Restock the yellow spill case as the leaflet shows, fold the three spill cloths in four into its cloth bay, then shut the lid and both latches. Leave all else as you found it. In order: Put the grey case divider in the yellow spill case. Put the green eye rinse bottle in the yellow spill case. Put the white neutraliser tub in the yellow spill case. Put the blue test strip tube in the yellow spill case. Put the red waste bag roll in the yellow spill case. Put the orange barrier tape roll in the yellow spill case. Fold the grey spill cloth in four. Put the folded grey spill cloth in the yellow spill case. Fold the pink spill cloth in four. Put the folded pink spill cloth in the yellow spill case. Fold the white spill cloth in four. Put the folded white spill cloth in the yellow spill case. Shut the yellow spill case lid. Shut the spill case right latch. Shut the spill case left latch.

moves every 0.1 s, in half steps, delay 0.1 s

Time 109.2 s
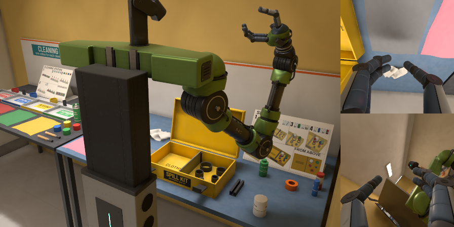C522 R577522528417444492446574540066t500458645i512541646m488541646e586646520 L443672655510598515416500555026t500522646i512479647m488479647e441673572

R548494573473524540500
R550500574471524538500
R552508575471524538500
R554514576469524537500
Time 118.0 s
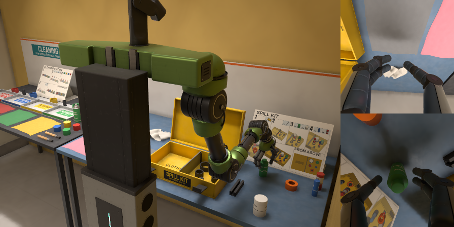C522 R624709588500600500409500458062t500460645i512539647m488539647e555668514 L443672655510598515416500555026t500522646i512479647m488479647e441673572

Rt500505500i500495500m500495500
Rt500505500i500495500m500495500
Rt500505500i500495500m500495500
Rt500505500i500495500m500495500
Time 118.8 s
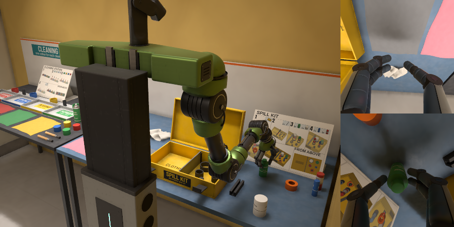C522 R624709588500600500409500458040t500471645i512528647m488528647e555668514 L443672655510598515416500555026t500522646i512479647m488479647e441673572

Rt500504500i500495500m500499500
Rt500499500i500495500
Ri500495500
Rt500501500i500499500m500498500
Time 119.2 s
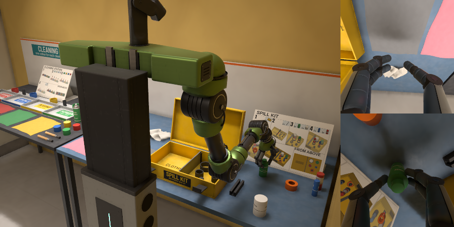C522 R624709588500600500409500458037t500472645i512524647m488528647e555668514 L443672655510598515416500555026t500522646i512479647m488479647e441673572

Rt500511497i500495498m500492498
Rt500519494i500490496m500487496
Rt500517495
Ri500489497m500487497
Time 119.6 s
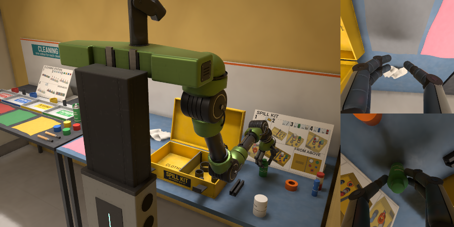C522 R624709588500600500409500458033t500474645i512522646m488527646e555668514 L443673655510598515416500555026t500522646i512479647m488479647e441673572

Ri500488497
Rt500515495m500486496
Rt500516495i500488496m500485496
Ri500487496
hold
Rt500517495m500484496
Rm500484495
R498492499t500518494i500486495
R498484499m500483495
R498470499t500519494i500485495
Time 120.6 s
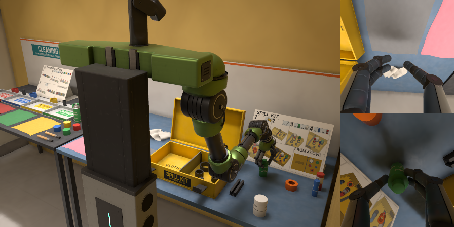C522 R624709588500600500409500458033t500475644i512522646m488526647e555668514 L443673655510598515416500555026t500522646i512479647m488479647e441673572

R498456496
R489442488
R481434478500498500500t500520493i500485495m500482494
R464430463
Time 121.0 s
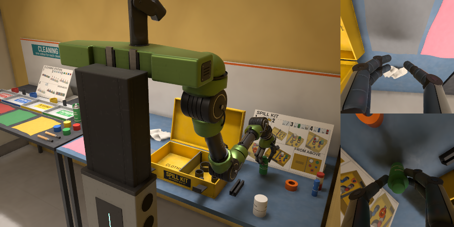C522 R623703587500600500409500458032t500475644i512522646m488526647e554668514 L443673655510598515416500555026t500522646i512479647m488479647e441673572

R452430449500496500500
R440430438500496500500
R430434435
R420442443499494502500
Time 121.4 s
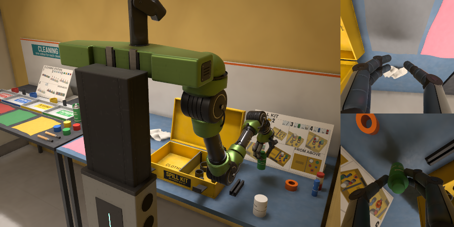C522 R616692580501600501410501456032t500475644i512522646m488526646e550671509 L443672655510598515416500555026t500522646i512479647m488479647e441673572

R413452455499492502500
R403464477499490502500
R396476496499488502500
R389486515499486502500
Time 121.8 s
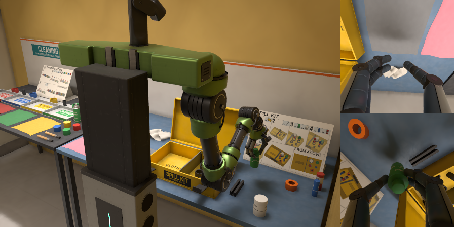C522 R603685574500600501412501453032t500475644i512522646m488526646e544674504 L443672655510598515416500555026t500522646i512479647m488479647e441673572

R388492528499486502500
R389496541500484500500
R394500552500484500500
R400504557500484500500
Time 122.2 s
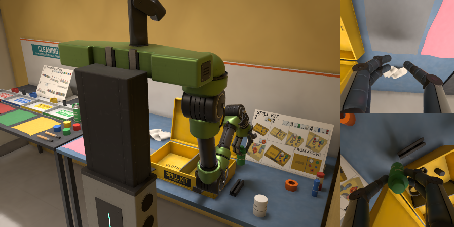C522 R585684579500600500416500446032t500475644i512522646m488526646e538675504 L443673655510598515416500555026t500522646i512479647m488479647e441673572

R409508558500484500500
R423518551500486500500
R439528540501488503500
R461538525
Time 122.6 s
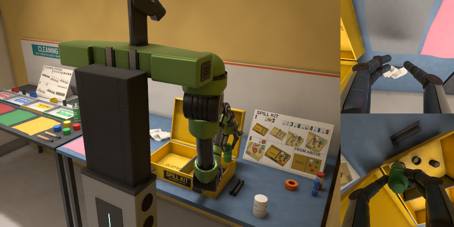C522 R572686588501600500421500439032t500475644i512522646m488526646e535674506 L443673655510598515416500555026t500522646i512479647m488479647e441673572

R478546512
R491548504502498501500
R497546501
R498536499
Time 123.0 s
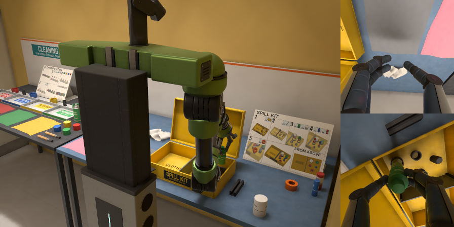C522 R568693590500600500422500437032t500475644i512522646m488526646e534675504 L443673655510598515416500555026t500522646i512479647m488479647e441673572

R501526498
R499516497
hold
hold
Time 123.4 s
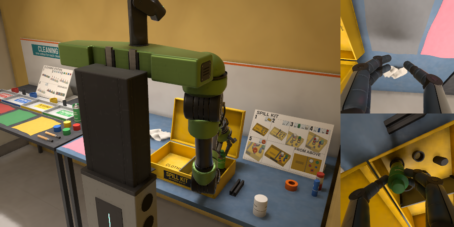C522 R568697590500600500422500437032t500475644i512522646m488526646e534675502 L443673655510598515416500555026t500522646i512479647m488479647e441673572

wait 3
R502500497
R502502497
R503508495
R504512493
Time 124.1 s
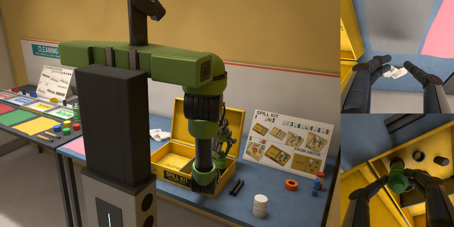C522 R568698590500600500422500437032t500475644i512522646m488526646e534675502 L443673655510598515416500555026t500522646i512479647m488479647e441673572

R504512493
R503510495
hold
R500502496
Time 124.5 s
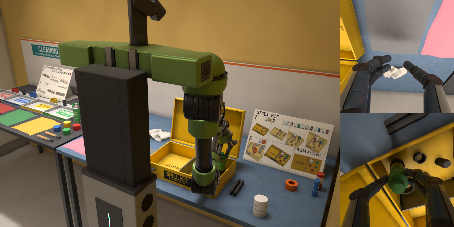C522 R569700590500600500422500437032t500475644i512522646m488526646e533676501 L443673655510598515416500555026t500522646i512479647m488479647e441673572

hold
hold
R499498497
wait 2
R499502497
R499508497
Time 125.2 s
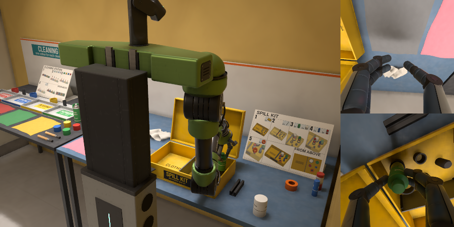C522 R569700590500600500422500437032t500475644i512522646m488526646e533676501 L443673655510598515416500555026t500522646i512479647m488479647e441673572

R499516497
R499522497
R499524497
R501526498
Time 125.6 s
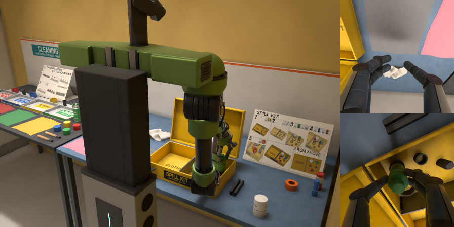C522 R569703589500600500422500437032t500475644i512522646m488526646e533676500 L443673655510598515416500555026t500522646i512479647m488479647e441673572

R501524498
R501522498
R501518498
R499516497
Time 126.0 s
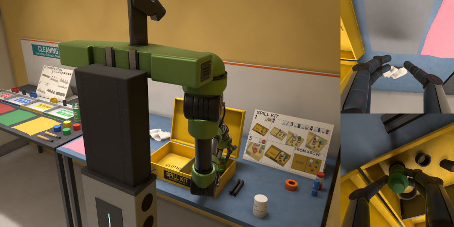C522 R569707590500600500422500437032t500475644i512522646m488526646e533676499 L443673655510598515416500555026t500522646i512479647m488479647e441673572

R499514497
R499512497
hold
hold
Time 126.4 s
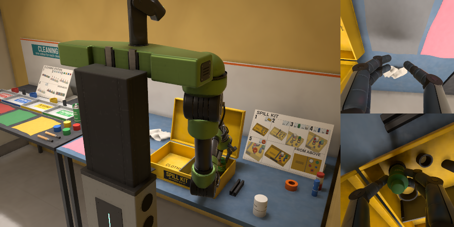C522 R569708590500600501422500437032t500475644i512522646m488526646e533676498 L443672655510598515416500555026t500522646i512479647m488479647e441673572

hold
R500504496
R500498496
R500494496
R499490497
R499490497
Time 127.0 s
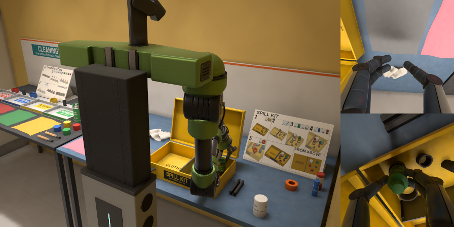C522 R569707590500600500422500437032t500475644i512522646m488526646e533676499 L443673655510598515416500555026t500522646i512479647m488479647e441673572

hold
hold
R499496497
hold
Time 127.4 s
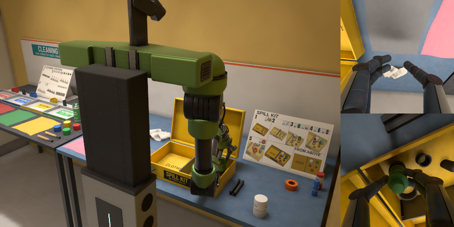C522 R569706590500600500422500437032t500475644i512522646m488526646e533676499 L443673655510598515416500555026t500522646i512479647m488479647e441673572

hold
R499500497
R499504497
R499508497
R499508497
R499506497
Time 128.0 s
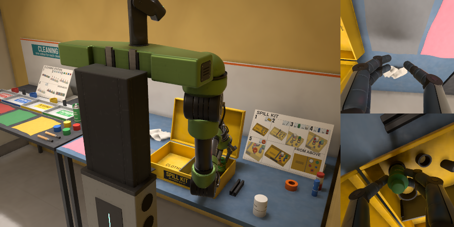C522 R569707590500600500422500437032t500475644i512522646m488526646e533676498 L443673655510598515416500555026t500522646i512479647m488479647e441673572

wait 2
R501504498t500515496i500488497m500486497
Rt500505499i500496499m500495499
Rt500499500i500501500m500501500
Rt500498500i500502500m500502500
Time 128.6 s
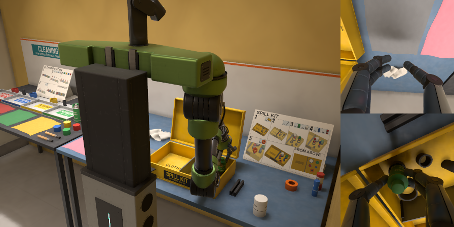C522 R569708590500600500422500437034t500473645i512523646m488527646e533676499 L443673655510598515416500555026t500522646i512479647m488479647e441673572

Rt500497500i500503500m500503500
R499502497t500496500i500504500m500504500
Rt500491500i500512500m500509500
Rt500493500i500510500m500506500
